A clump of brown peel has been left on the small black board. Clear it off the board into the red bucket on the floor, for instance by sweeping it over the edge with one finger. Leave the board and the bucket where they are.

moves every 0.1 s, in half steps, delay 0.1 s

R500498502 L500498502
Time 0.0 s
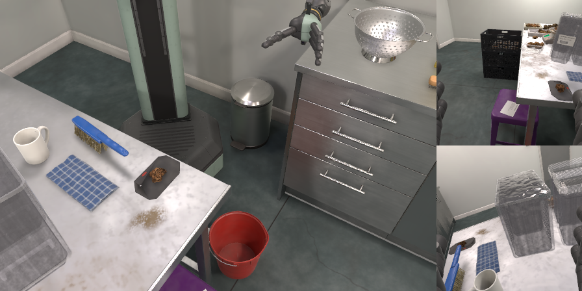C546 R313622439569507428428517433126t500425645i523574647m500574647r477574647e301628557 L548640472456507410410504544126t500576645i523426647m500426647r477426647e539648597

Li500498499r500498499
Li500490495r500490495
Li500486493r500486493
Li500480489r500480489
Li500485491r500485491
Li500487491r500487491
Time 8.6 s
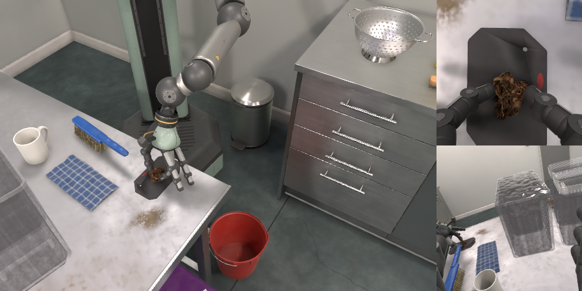C546 R313622439569507428428517433126t500425645i523574647m500574647r477574647e301628557 L452697414475590465420502560025t500522645i523398629m500479647r477398629e510635506

Li500506505r500506505
Lt500491497i500506505r500506505
L502492502i500506505r500506505
L502484502i500507505r500507505
L502476502i500507504r500507504
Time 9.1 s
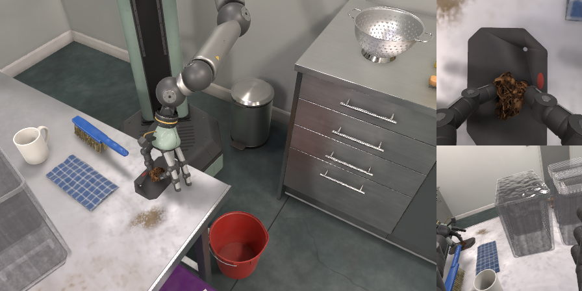C546 R313622439569507428428517433126t500425645i523574647m500574647r477574647e301628557 L452697414475590465420501560023t500522645i523405636m500481646r477405636e510635506

L500474502i500507504r500507504
L500474502i500507504r500507504
L501480504i500507504r500507504
L500488502i500507504r500507504
hold
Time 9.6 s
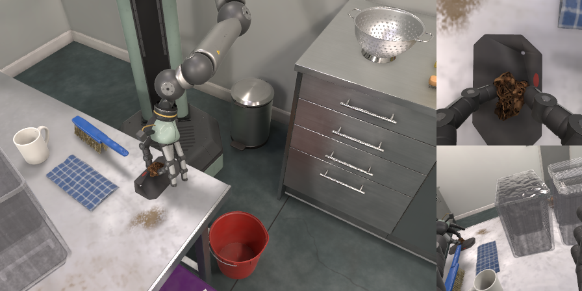C546 R313622439569507428428517433126t500425645i523574647m500574647r477574647e301628557 L452691414475590464420502560023t500522645i523416642m500481646r477416642e510634505

Li500504502r500504502
hold
L503498504
L509496506500498500500
L518496511
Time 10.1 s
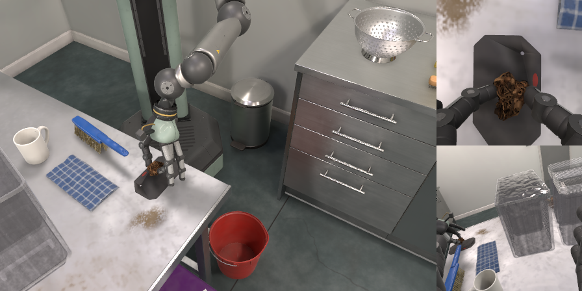C546 R313622439569507428428517433126t500425645i523574647m500574647r477574647e301628557 L452690414475590465420502560023t500522645i523422645m500481646r477422645e510634505

L532496518500496500500
L548496525500494500500
L568494534500490500500
L581496539500488500500
L590506544500488500500
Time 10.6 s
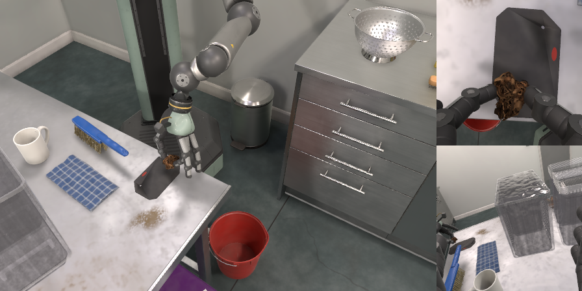C546 R313622439569507428428517433126t500425645i523574647m500574647r477574647e301628557 L464690420477590463416502555023t500522645i523422645m500481646r477422645e517637510

L592514545500488500500e563512553
L592526545500486500500
L586538542500486500500
L579554540500488500500
L572566535500488500500
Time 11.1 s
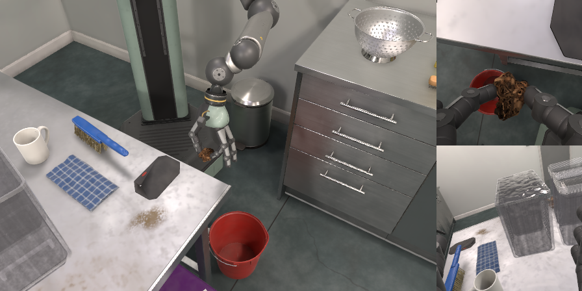C546 R313622439569507428428517433126t500425645i523574647m500574647r477574647e301628557 L488697431482590460410501544023t500522645i523422645m500481646r477422645e533642525

L559578529498486500500
L550588525498486500500
L539596521498486500500e505516536
L530600517498486500500e494516524
L519602513498486500500e480520512
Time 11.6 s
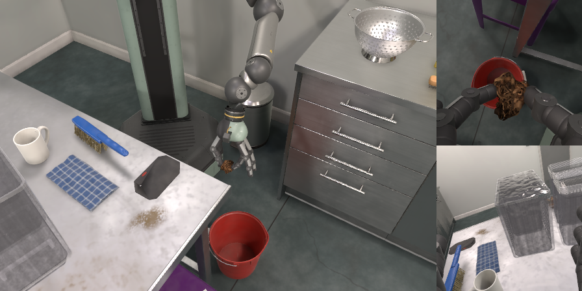C546 R313622439569507428428517433126t500425645i523574647m500574647r477574647e301628557 L502721437486590458405501533023t500522645i523422645m500481646r477422645e539646539

L512604510500488500500e470520502
L507606507500490498500e462520491
L507604505498492498500e456520484
L505598505498494500500e453516477
L505592505e448512465
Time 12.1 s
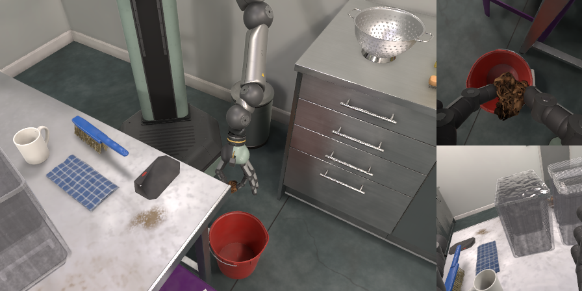C546 R313622439569507428428517433126t500425645i523574647m500574647r477574647e301628557 L505749439490590457403501524023t500522645i523422645m500481646r477422645e531651539

L505576503e448506461
L503560504e452502462
L503538504e464498470
L501522504
L502508502
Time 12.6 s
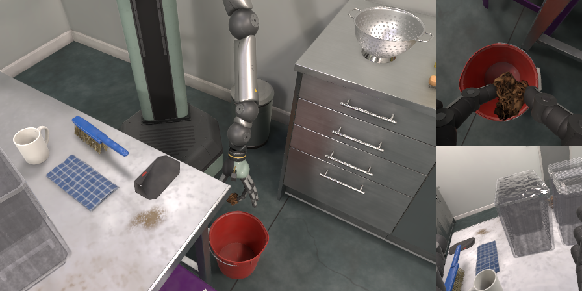C546 R313622439569507428428517433126t500425645i523574647m500574647r477574647e301628557 L506766439491590457403501523023t500522645i523422645m500481646r477422645e519653531

hold
hold
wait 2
L500502502
Re497506496 L500506502e500508498
R502496502 L500508500e502514502
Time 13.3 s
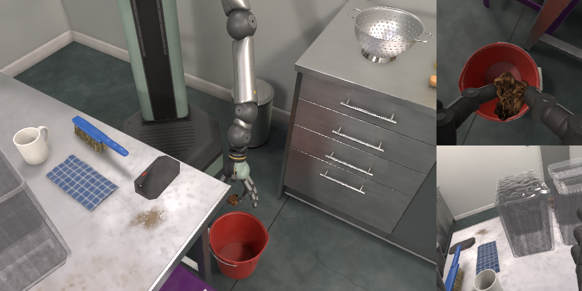C546 R313622439569507428428517433126t500425645i523574647m500574647r477574647e301628557 L506767439491590457403501523023t500522645i523422645m500481646r477422645e517652529

Re497512496 L500514502e502518502
Re497512494 L500516502e498516498
Re497516494 L500520502e498520498
Re497518494 L500524502e498524498
Re495522493 L500526502e500528498
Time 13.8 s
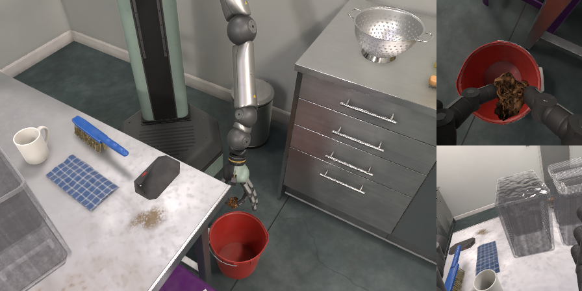C546 R313622439569507428428517433126t500425645i523574647m500574647r477574647e301632556 L506772439491590457403501523023t500522645i523422645m500481646r477422645e517657529

R500494502e495522493 L502528500e500530498
Re495524493 L502532502e498534498
Re494526491 L500536502e498538498
Re494526491 L500536502e500538498
Re492528491 L500538500e500538498
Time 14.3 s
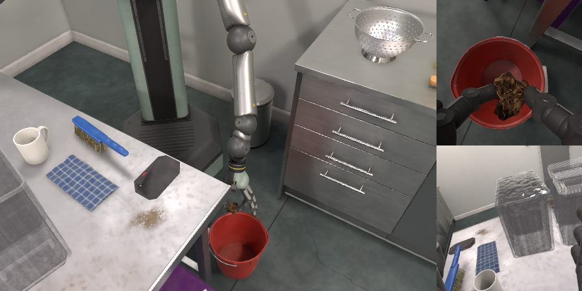C546 R313622439569507428428517433126t500425645i523574647m500574647r477574647e299638555 L506781439491590457403501523023t500522645i523422645m500481646r477422645e517666529

Re492528489 L500540500e500542498
R502496502e492528489 L500542502e498544498
Re492526489 L500542502e495542497
Re492526489 L500544502e493540493
Re492524489 L500544500e492540491
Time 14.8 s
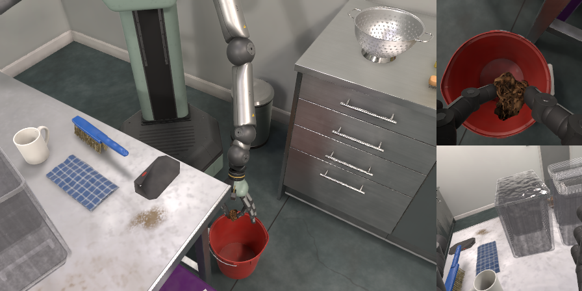C546 R313622439569507428428517433126t500425645i523574647m500574647r477574647e297646552 L506793439491590457403501523023t500522645i523422645m500481646r477422645e517677529

Re492524489 L502544500e493540493
Re491524487 L500544500e495542495
Re492522489 L500540500e497542496
Re492522489 L500542502e497540496
Re492520489 L500542502e497540496
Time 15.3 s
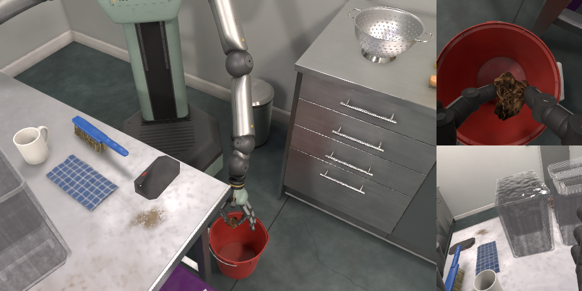C546 R313622439569507428428517433126t500425645i523574647m500574647r477574647e295653549 L506805439491590457403501523023t500522645i523422645m500481646r477422645e516689528

Re492520489 L500540500e498542498
Re492518489 L500536500e500542502
Re492518489 L500536502e503542504
R502498502e492516491 L502534502e507542505
Re492514491 L500530502e509540506
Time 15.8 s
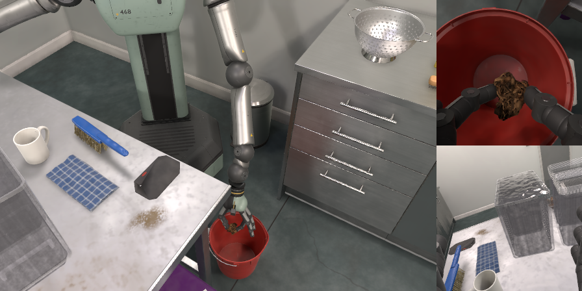C546 R313622439569507428428518433126t500425645i523574647m500574647r477574647e293658547 L506817439491590457403501523023t500522645i523422645m500481646r477422645e516700528

Re495512493 L500528502e505534503
Re495510495 L500526502e500528498
Re497508496 L500522502e497522496
Re497508496 L500518502e497520496
Re497506496 L500516500e498516498
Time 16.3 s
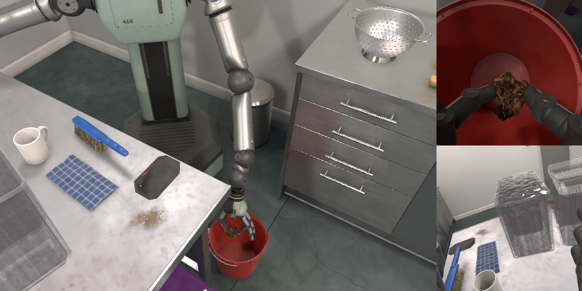C546 R313622439569507428428517433126t500425645i523574647m500574647r477574647e291661545 L506824439491590457403501523023t500522645i523422645m500481646r477422645e518709529

L500512500e497512496
L500508502e497508496
Le498504498
L500502502
hold
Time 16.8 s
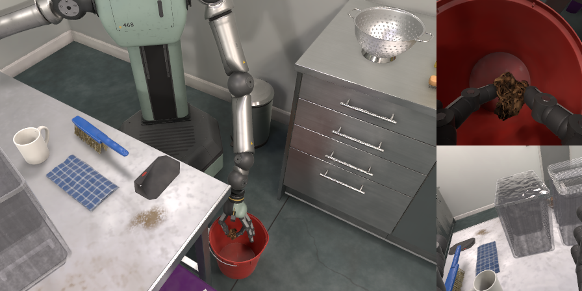C546 R313622439569507428428518433126t500425645i523574647m500574647r477574647e291662544 L506826439491590457403501523023t500522645i523422645m500481646r477422645e518712530

hold
hold
L500496500t500494498m500507498
Lt500499500m500501500
L502496502t500501500m500499500
L500494502
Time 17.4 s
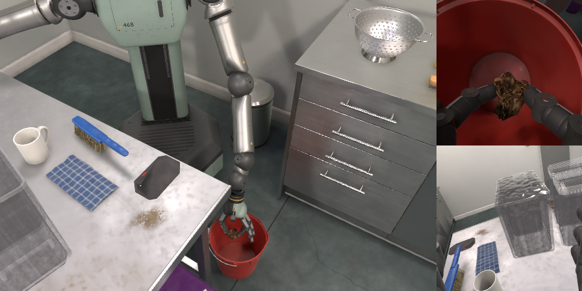C546 R313622439569507428428517433126t500425645i523574647m500574647r477574647e291662544 L506826439491590457403501523024t500522645i523422645m500480647r477422645e518712529

L500490502t500501500
L500484500t500501500m500499500
L502474500t500505500m500496500
L500462500t500508500i500489494m500491500r500489494
L498452500t500511500i500486492m500489500r500486492
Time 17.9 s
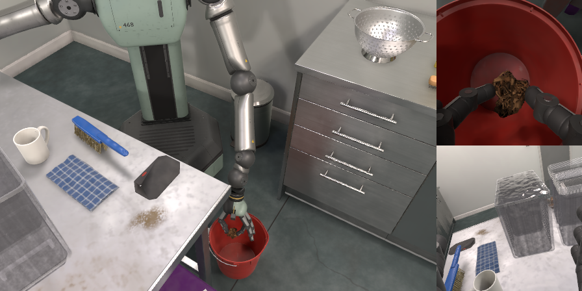C546 R313622439569507428428517433126t500425645i523574647m500574647r477574647e291662545 L506823439491590457403501523029t500525645i523422645m500478647r477422645e521712533

L500444500t500512500i500483489m500488500r500483489
L502446500i500487491m500491500r500487491
L500454500i500489492r500489492
L498466500i500493494r500493494
L500482500
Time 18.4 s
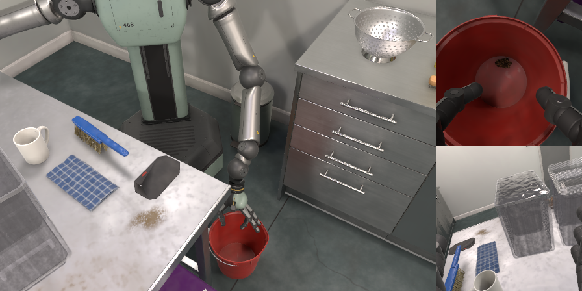C546 R313622439569507428428517433126t500425645i523574647m500574647r477574647e291662545 L506809439491590457403501523056t500537645i523402633m500464647r477402633e529712540

L500490500i500499499r500499499
Li500496496r500496496e505496495
Li500496496r500496496
Li500496496r500496496
hold
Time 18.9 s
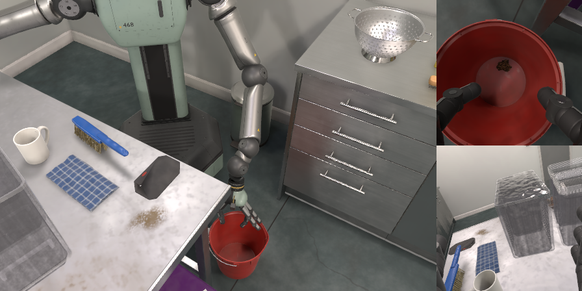C546 R313622439569507428428517433126t500425645i523574647m500574647r477574647e291662544 L506807439491590457403501523057t500539645i523400632m500463647r477400632e531711540

hold
hold
L500502500
hold
hold
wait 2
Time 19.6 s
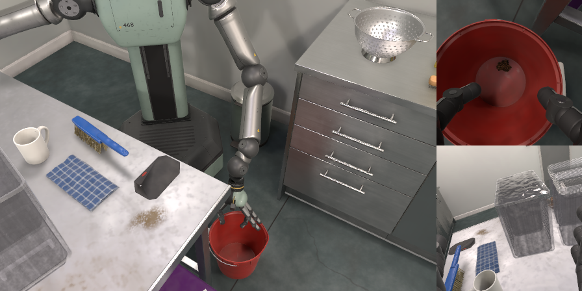C546 R313622439569507428428517433126t500425645i523574647m500574647r477574647e291662544 L505807439491590457403501523058t500539645i523400632m500463647r477400632e531711540

hold
hold
hold
hold
hold
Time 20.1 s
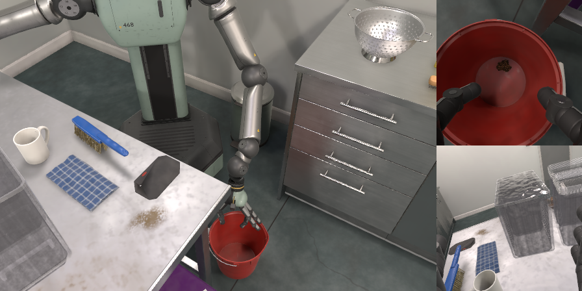C546 R313622439569507428428517433126t500425645i523574647m500574647r477574647e291662544 L505807439491590457403501523058t500539645i523400632m500463647r477400632e531711540

done
